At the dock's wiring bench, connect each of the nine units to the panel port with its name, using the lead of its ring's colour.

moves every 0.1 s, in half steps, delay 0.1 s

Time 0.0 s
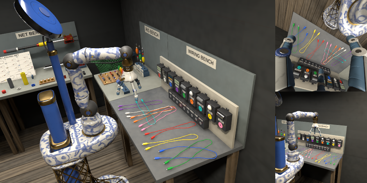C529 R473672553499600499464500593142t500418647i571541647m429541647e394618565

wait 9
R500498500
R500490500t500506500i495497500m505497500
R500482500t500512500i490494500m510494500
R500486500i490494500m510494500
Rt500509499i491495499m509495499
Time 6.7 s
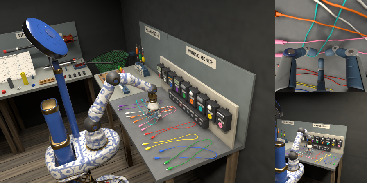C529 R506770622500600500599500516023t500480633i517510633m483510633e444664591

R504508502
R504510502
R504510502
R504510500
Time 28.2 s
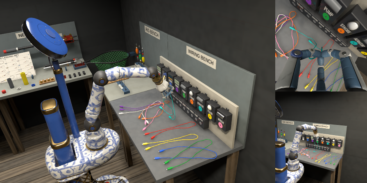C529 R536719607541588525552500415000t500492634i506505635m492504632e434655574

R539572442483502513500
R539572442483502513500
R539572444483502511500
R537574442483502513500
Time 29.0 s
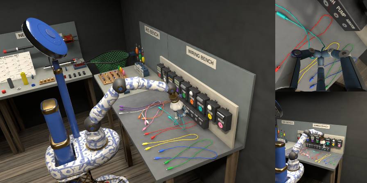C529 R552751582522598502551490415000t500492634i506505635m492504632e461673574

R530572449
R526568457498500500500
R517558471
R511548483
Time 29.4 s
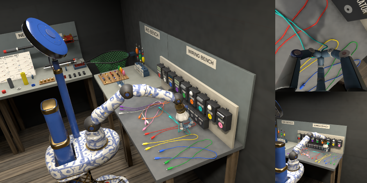C529 R558766572520598500551489415000t500492634i506505635m492504632e468682571

R504534490
R502522496
hold
hold
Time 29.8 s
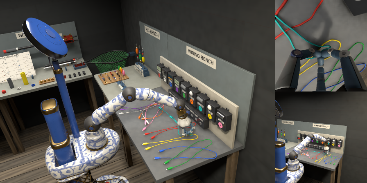C529 R559773570521598500551489415000t500492634i506505635m492504632e470684571

R500500500
hold
hold
hold
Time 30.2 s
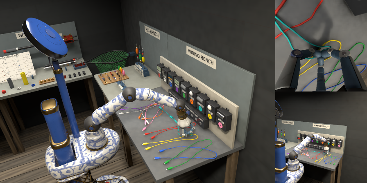C529 R559773570521598500551489415000t500492634i506505635m492504632e470684571

hold
Rt500508494i488492489m510495492
Rt500494499i502500497m498502499
Rt500478503i518509502m483511504
Rt500474503i524513502m477514504
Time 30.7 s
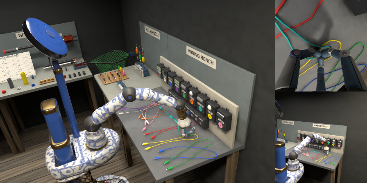C529 R559773570521598500551489415003t500490633i507505633m492504632e470684571

Rt500477503i526515503m479513504
Rt500489501i519511501m488507502
Ri506504501
Ri500500501
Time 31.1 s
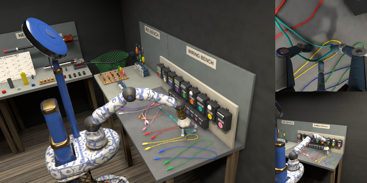C529 R559773570521598500551489415057t500464637i533519636m470517637e470684571

Ri497498500
hold
hold
hold
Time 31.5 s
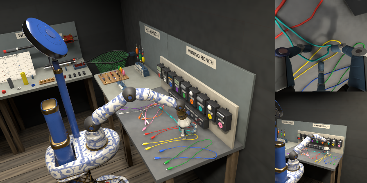C529 R559773570521598500551489415056t500464637i532518636m469518637e470684571

hold
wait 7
R498492500
R494480498
R478464491
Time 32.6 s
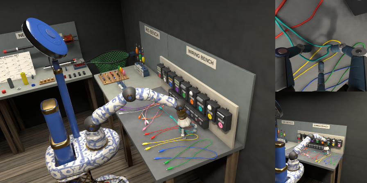C529 R559772570521598500551489415056t500464637i531518636m469518637e469682571

R457452482
R449452479
R459466486
R476482491
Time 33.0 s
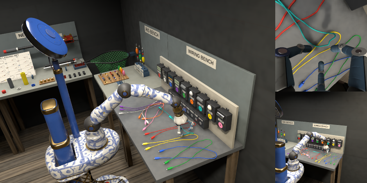C529 R552764567521598500551489415056t500464637i531518636m469518637e462674569

R490494496
hold
hold
hold
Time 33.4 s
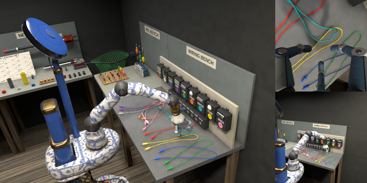C529 R549761566521598500551489415056t500464637i531518636m469518637e459671569

R497498512502500502500t500506496i494497496m505497496
R497498526506500504500t500511496i489494496m509495496
R494496550510498510500t500511496i489494497m510494496
R490494572513496517500i492495499m508495499
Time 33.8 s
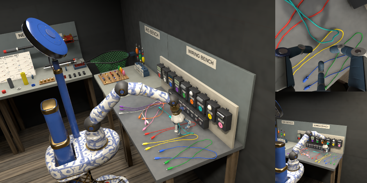C529 R548761568519598501551491415046t500469634i527516634m473516634e460672569

R487492593521496523500m505497499
R485494605527496529500t500502500i495497500m505497500
R485496609530496534500t500503501m504498500
R485498611532496534500t500502500i499499499m501500499
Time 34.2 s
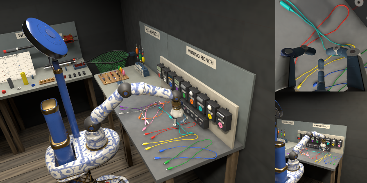C529 R545760587503599515553511416029t500476632i519511633m481511633e465677572

R484504613532494534500t500505498i496498497m505498497
R485510611531494532500t500504500i499499500m501499500
R487524595527496525500t500502499i496498499m504498499
R488534572519498519500t500504498i493496496m507496496
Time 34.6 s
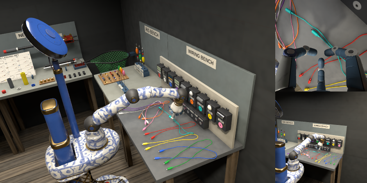C529 R541761615477590538549544425020t500481632i515509632m485509632e477696577

R492534542511500511500t500501500i499500500m501500500
R497528518506500504500i502501502m498501502
R500514502t500499502
hold
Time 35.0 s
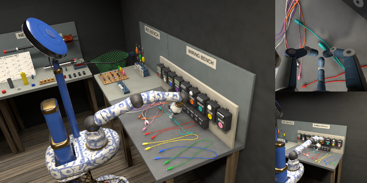C529 R539767623471585544546553429016t500483632i513508632m487508632e479702579

R500500500
R500500500
hold
R498506502500504500500
R498514504500508500500
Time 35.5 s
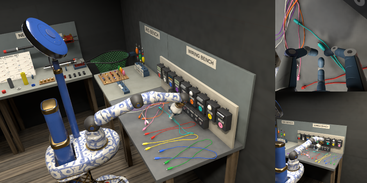C529 R540768623471585544546553429019t500482633i515508633m485509633e479701578

R498524504500512500500
R498530504500512500500
R498528504500508500500
R500522502
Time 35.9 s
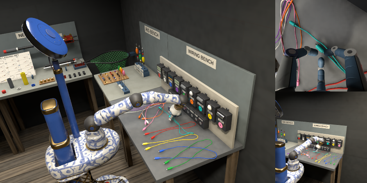C529 R539773624474585547540553425019t500482633i515508633m485509633e478700578

R500516500
R500510500
hold
R500502500i501501500
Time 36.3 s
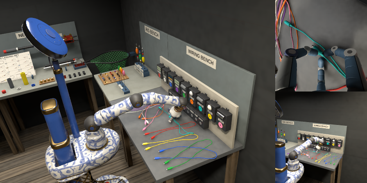C529 R539776624475585547540553425019t500482633i515508632m485509633e479701578

hold
hold
R498498500
R496498498i502502501e496494490
R496502498
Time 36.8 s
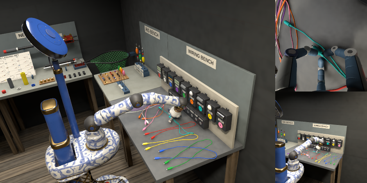C529 R539776624475585547540553425019t500482633i515508632m485509633e478700577

R500504500i501502501
R500504500
hold
Ri500503502
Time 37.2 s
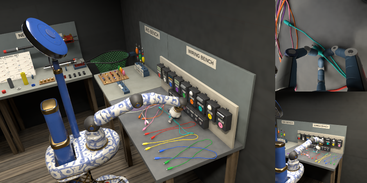C529 R539776624475585547540553425020t500482633i516508631m485509633e478700577

Ri500503503
Rt500503500i499501502m503498500
Rt500505500i496499501m505497500
Rt500505500
R498504500500500500500t500499500i496499501m505497500
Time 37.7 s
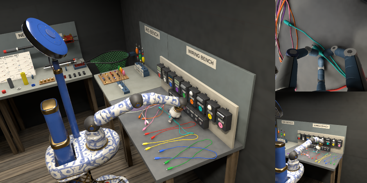C529 R539776624475585547540553425014t500485633i514507632m488507633e478700577

Ri496498500m505497500
Ri496498500m505497500
Ri495498500m505497499
Ri498500500m500500499
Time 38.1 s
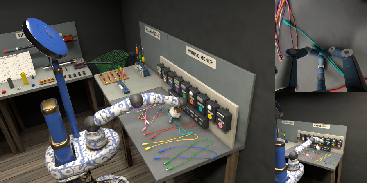C529 R539776623475585547540553425008t500484632i510505633m492504634e478700577

Rt500504498i495498496m506497495
Rt500505498i494498496m507497495
hold
Ri493497496m508497495
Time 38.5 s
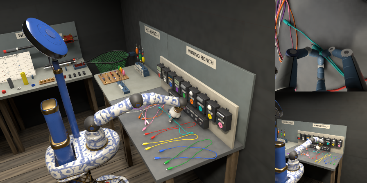C529 R539776623475585547540553425006t500486630i510505633m492503633e478700577

Rt500503500i492497495m508496494
Rt500503499m509496493
R500502502i491496494m510496493
Rt500502499i490496493m511496492
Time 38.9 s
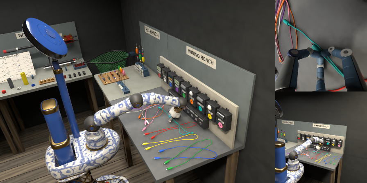C529 R539777623475585547540553425003t500490629i510503632m493502633e478700577

Rt500503500i489496493m512496492
Rt500503499i488496492m512496491
Rt500504499m513495491
R500496500t500504498i487496490m514494489
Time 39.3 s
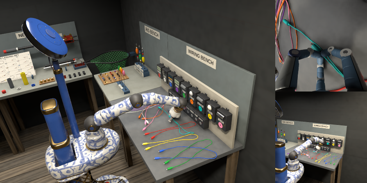C529 R539777624475585547540553425002t500491629i510502633m493501633e478700577

R500488500t500505498i486495490m515494489
R500476500
R500466500m516494488
R500464500t500505497i485495489
